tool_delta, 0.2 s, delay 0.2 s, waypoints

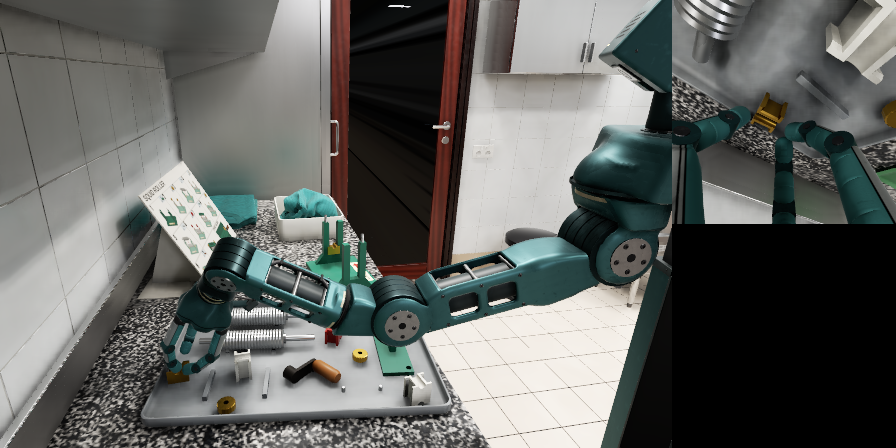R -263 468 596, -41 91 -10, 24 0 -97, 28, tips 0 -46 153, 9 5 153, -9 5 153. Base. Camera 1358, 0 33 94, 100 -1 0

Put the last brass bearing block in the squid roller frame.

R500498516501500500500t500500500i500500500m500500500 B500500500
